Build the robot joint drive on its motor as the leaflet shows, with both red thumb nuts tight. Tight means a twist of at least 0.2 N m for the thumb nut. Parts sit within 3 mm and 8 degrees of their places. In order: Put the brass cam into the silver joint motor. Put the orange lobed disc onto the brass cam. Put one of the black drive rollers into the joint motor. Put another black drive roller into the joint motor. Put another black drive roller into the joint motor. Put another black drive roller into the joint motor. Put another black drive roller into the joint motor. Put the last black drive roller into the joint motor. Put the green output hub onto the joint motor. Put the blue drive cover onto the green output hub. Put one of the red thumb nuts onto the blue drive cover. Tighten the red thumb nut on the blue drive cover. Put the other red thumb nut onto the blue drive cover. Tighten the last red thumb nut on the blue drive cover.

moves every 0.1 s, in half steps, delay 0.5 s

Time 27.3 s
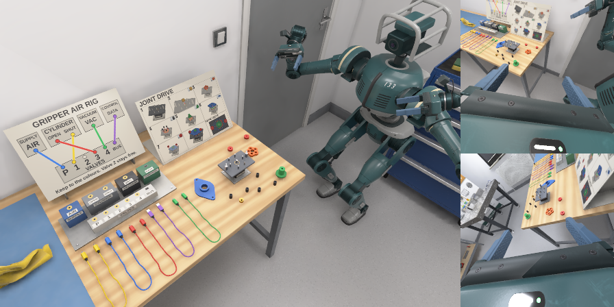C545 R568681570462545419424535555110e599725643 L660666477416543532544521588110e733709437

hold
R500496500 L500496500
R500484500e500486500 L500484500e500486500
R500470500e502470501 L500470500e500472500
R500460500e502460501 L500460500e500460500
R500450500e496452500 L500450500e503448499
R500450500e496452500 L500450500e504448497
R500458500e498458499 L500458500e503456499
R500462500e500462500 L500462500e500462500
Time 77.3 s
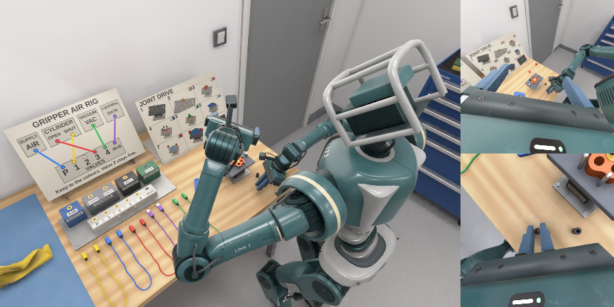C545 R534747447446584491483500599013e623702499 L508634413516543589594521473110e481677334

R444468540500512503500
R466492524501508502500
R488508508
R500510500
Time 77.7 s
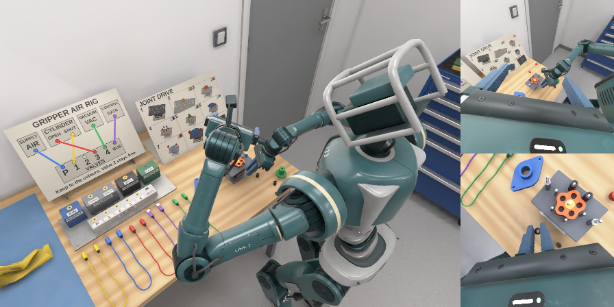C545 R522730456446584496493500600013e614693501 L508634413516543589594521473110e481677334

hold
hold
hold
R502510499
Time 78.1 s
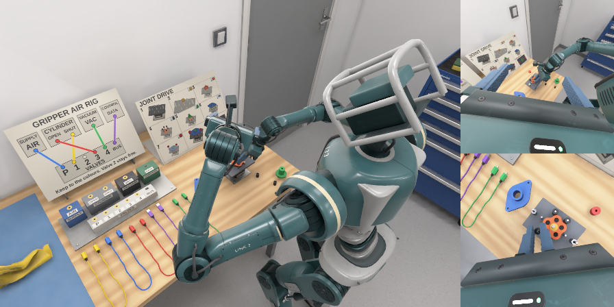C545 R513724463446584500500500600013e608688500 L508634413516543589594521473110e481677334

R502518499
R500522500
R501522502
R502528499
R499524498
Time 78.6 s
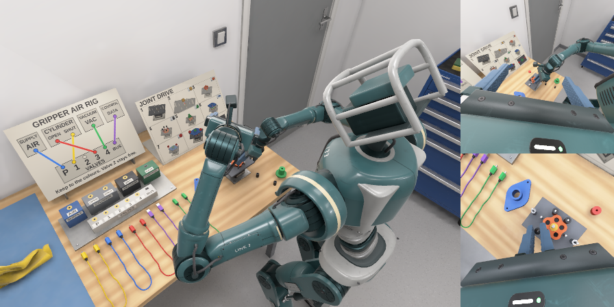C545 R513726463446584500500500600013e608689500 L508634413516543589594521473110e481677334

R500512500
hold
hold
hold
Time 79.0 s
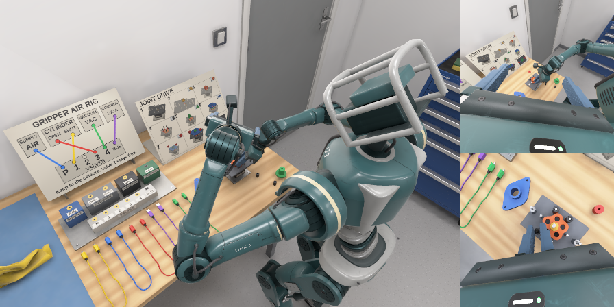C545 R513729463445584501500499600013e608691499 L508634413516543589594521473110e481677334

R500502500500500500510
R500502500500500500506
hold
R500500500
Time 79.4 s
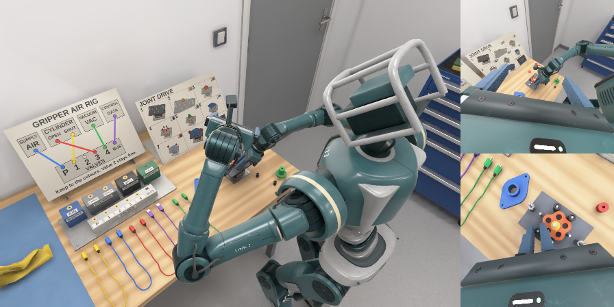C545 R513732463445584500500500600013e609693499 L508634413516543589594521473110e481677334

hold
hold
R503478500499502498500
R510460502499506498511
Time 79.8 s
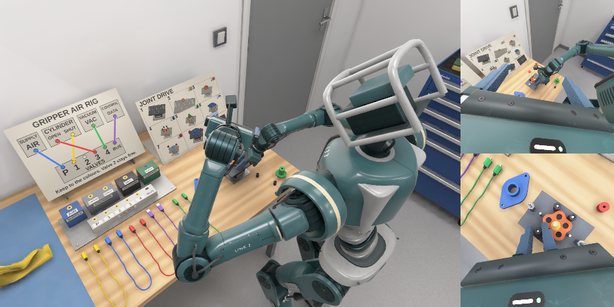C545 R513733463445584500500500600019e609693499 L508634413516543589594521473110e481677334

R531468508500518497500
R552488511499528493500
R560498515499534490500
R560506515499536490500
R559516513498536491500
R556528510498532491500
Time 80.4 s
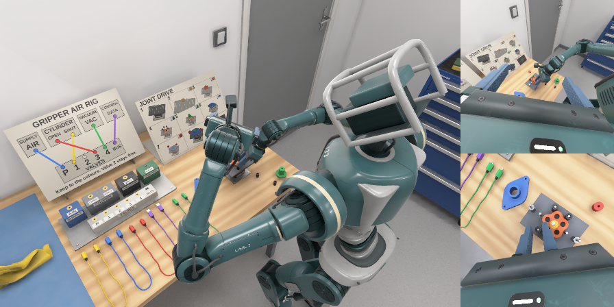C545 R515728463446584502504500600025e609691499 L508634413516543589594521473110e481677334

R538548507499520493500
R518564503500510497500
R506562500
R502546499500500500500
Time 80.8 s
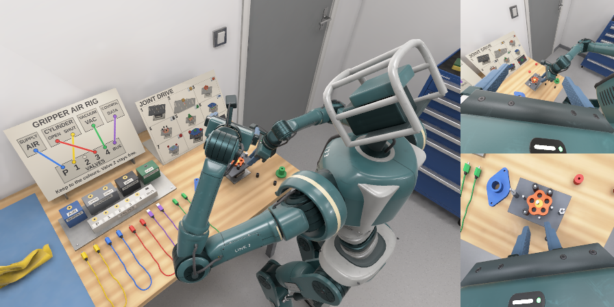C545 R526727466452587513526500596030e613691501 L508634413516543589594521473110e481677334

R500526500
hold
hold
hold
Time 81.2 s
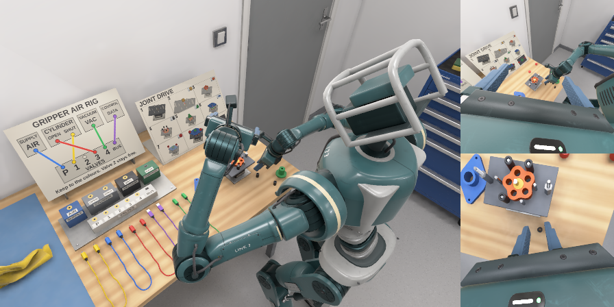C545 R535739467459589520543500590030e618697500 L508634413516543589594521473110e481677334

R500512500
R501524502e503502500
R503528500
R500522500
hold
